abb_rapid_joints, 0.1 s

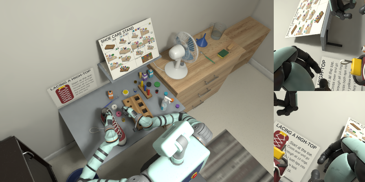R joints 43 29 -50 118 -10 -75 101, 558 -16 202, 74 31 -60, 64 -4 77, 6, tips 15 26 90, 15 53 92, 5 37 62. L joints 55 57 -48 126 22 -66 55, 575 117 247, 76 6 -65, -51 66 -54, 7, tips 15 -25 91, 15 -53 92, 5 -36 63. Torso joints 233. Base. Camera -18 365 1505, 42 -36 -83, -62 -78 3
T_ROB_R: MoveAbsJ [42.7,29.1,-49.6,118.0,-10.1,-74.6,101.1], vmax, fine, tool0;
T_ROB_R: g_MoveTo 6.0;
T_ROB_R: Set_thumb [14.7,26.2,90.5];
T_ROB_R: Set_index [15.2,52.9,91.7];
T_ROB_R: Set_middle [4.8,36.8,62.3];
T_ROB_L: MoveAbsJ [55.0,57.0,-48.0,126.4,21.9,-66.0,55.0], vmax, fine, tool0;
T_ROB_L: g_MoveTo 6.5;
T_ROB_L: Set_thumb [15.0,-25.5,90.7];
T_ROB_L: Set_index [15.0,-52.8,92.0];
T_ROB_L: Set_middle [5.1,-36.5,62.5];
Set_torso [233.2];
Set_base [0.0,0.0,0.0];

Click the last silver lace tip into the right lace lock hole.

T_ROB_R: Set_thumb [14.7,26.2,90.4];
T_ROB_R: Set_index [15.3,52.3,91.7];
T_ROB_R: Set_middle [4.8,36.8,62.4];
T_ROB_L: MoveAbsJ [51.1,57.9,-43.5,126.7,22.7,-63.5,60.5], vmax, fine, tool0;
T_ROB_L: g_MoveTo 6.7;
T_ROB_L: Set_thumb [15.0,-26.2,90.4];
T_ROB_L: Set_index [14.8,-52.6,91.7];
T_ROB_L: Set_middle [5.0,-36.6,62.7];
